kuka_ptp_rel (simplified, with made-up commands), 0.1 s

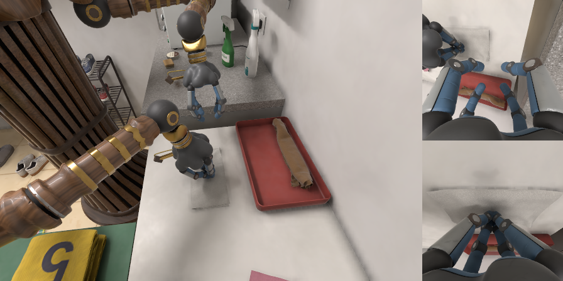R joints 45 78 -97 117 61 -76 5, 671 -101 847, 31 14 -94, 31 92 24, 0, tips 0 -9 181, 7 2 183, -2 11 184, -10 0 184. L joints 47 92 -92 125 79 -71 60, 616 76 958, 24 -24 -94, -90 30 -31, 59, tips 0 40 178, 40 0 179, 0 -39 179, -39 0 179. Torso joints 251. Base. Camera 834 -445 1419, -26 62 -74, 94 33 -5

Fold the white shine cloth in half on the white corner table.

R: PTP_REL {A1 -0.15, A2 0.06, A3 0.16, A4 -0.07, A5 0.12, A6 -0.11, A7 0.01}
R: SET_thumb({thumb_x 0.0, thumb_y -15.2, thumb_z 9.1})
R: SET_index({index_x 16.1, index_y -0.8, index_z 11.7})
R: SET_middle({middle_x -0.2, middle_y 18.5, middle_z 12.9})
R: SET_ring({ring_x -14.8, ring_y -0.8, ring_z 10.5})
L: GRIP(59.9)
